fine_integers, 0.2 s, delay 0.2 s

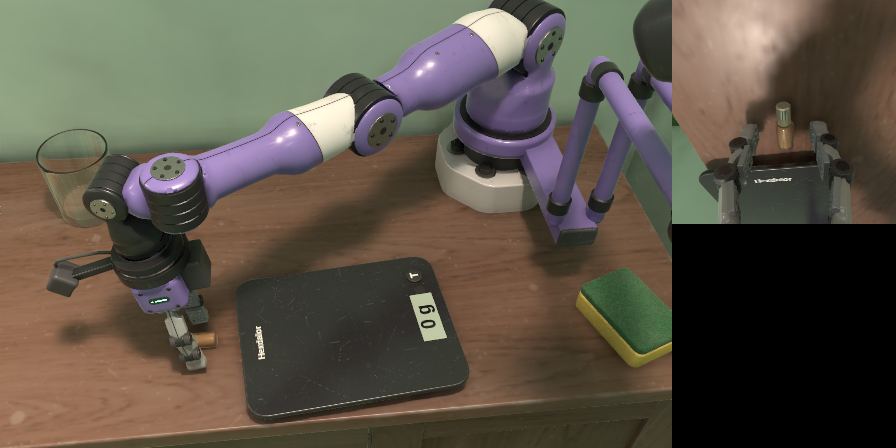R 370 230 18, -18 2 -98, 0 -100 -2, 45. Camera 267 673 623, -6 -69 -72, -100 10 0
37047,23037,1845,-31111,22,2757,4527

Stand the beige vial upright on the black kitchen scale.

37048,23022,1766,-31101,27,2729,526
